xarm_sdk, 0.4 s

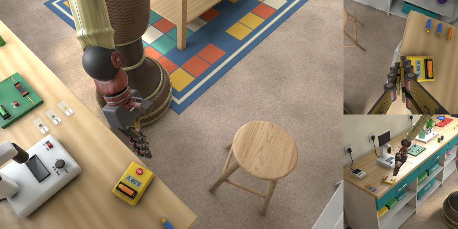R 823 213 104, 37 24 -90, 85 -48 22, 0. Camera 1104 306 747, -53 -2 -85, 0 100 -3
arm.set_servo_cartesian([823.3, 213.0, 103.6, 166.2, -22.5, 66.1])
arm.set_gripper_position(0)

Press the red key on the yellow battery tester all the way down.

arm.set_servo_cartesian([854.2, 202.5, 62.1, 165.9, -22.7, 66.1])
arm.set_gripper_position(2)
